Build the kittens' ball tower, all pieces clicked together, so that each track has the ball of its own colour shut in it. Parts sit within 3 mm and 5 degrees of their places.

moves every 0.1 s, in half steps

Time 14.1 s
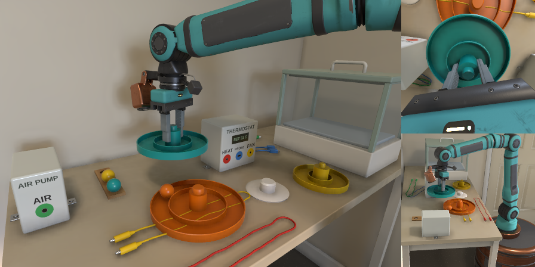C518 R486556402500600500444500417041

hold
hold
R512500485
R522508468
R538516442
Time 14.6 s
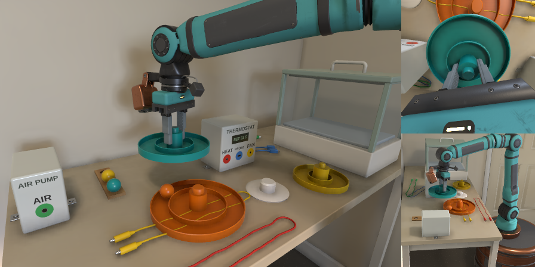C518 R488557399500600500444500417041

R550522425
R558528412
R562530407
R560530414
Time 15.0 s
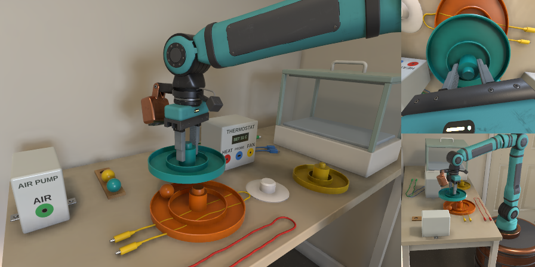C518 R498562384500600500444500417041

R550528425
R535528448
R522528468
R512532485
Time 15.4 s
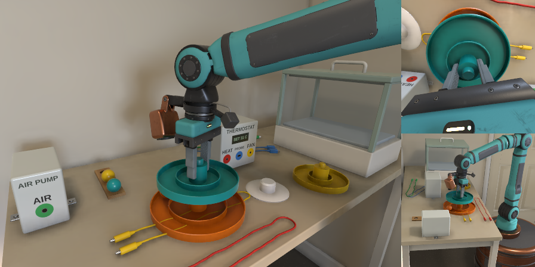C518 R504568375500600500444500417041

R505536494
R503530498
R502520499
hold
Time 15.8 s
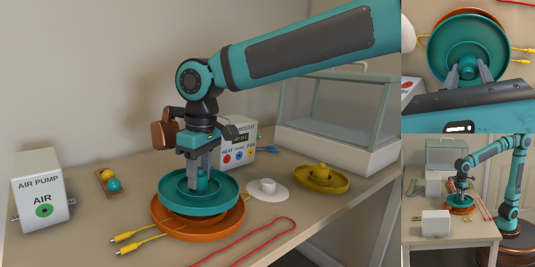C518 R504573375500600500444500417041

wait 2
R502508499
R502520499
R502530499
R502540499
R502542499
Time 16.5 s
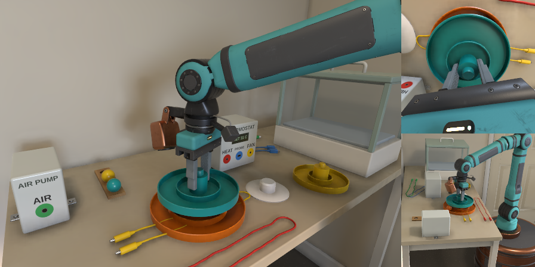C518 R504574375500600500444500417041

R504538499
R504524499
R503508498
R503496498
R503486498
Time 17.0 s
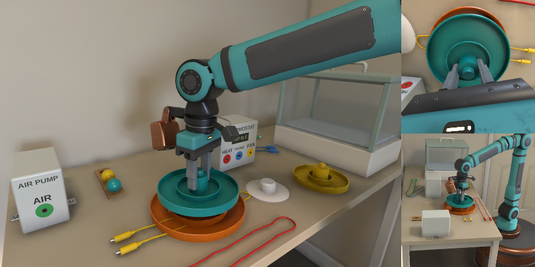C518 R504574375500600500444500417041

R503482498
R504478499
hold
hold
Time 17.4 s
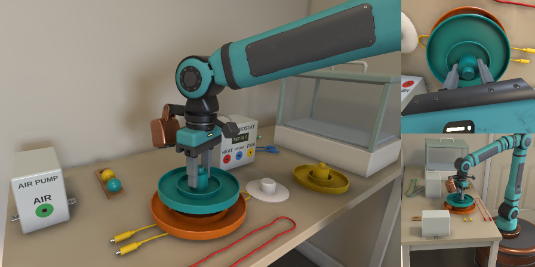C518 R504572375500600500444500417041

R502490499
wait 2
R502500499
R502506499
R502510499
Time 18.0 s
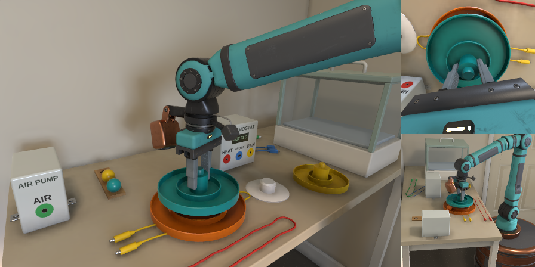C518 R504573375500600500444500417041

R503504501500502500521
R503500501
hold
R502500499
hold
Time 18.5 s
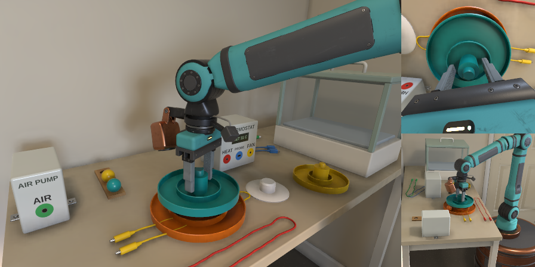C518 R504574375500600500443500418062

hold
hold
R502480499
R502460499
R498440501
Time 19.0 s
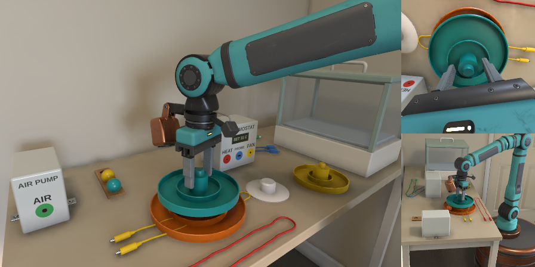C518 R504570375500600500443500418062

R492434503
R469436514
R443442523
R414462530
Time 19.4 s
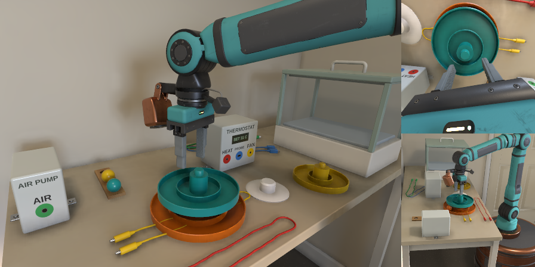C518 R497560377500600500443500418062

R395482531500498500492
R386504528
R381518524
R384530521501502502500
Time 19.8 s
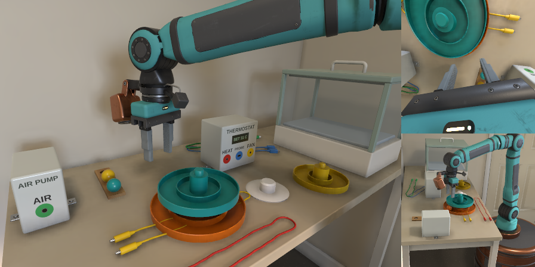C518 R477560382501600500444500417054

R386536522
R392540523
R398542525
R413538526
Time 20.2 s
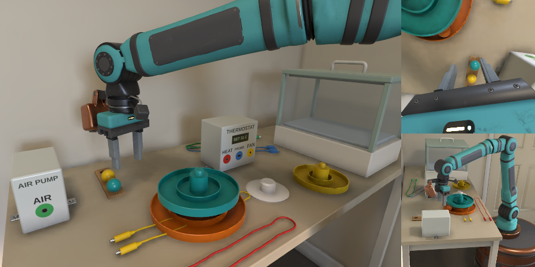C518 R458568387500600500443500418054

R431530524
R455516516
R475508510
R491502504500498500500
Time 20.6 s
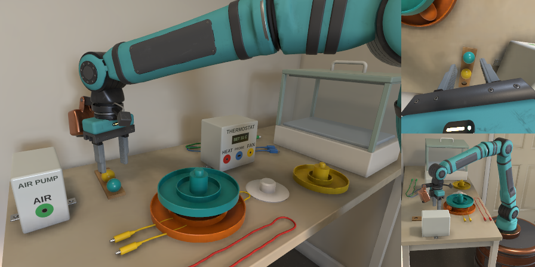C518 R450572390500600500443500418054

hold
hold
hold
R500516500500500500495
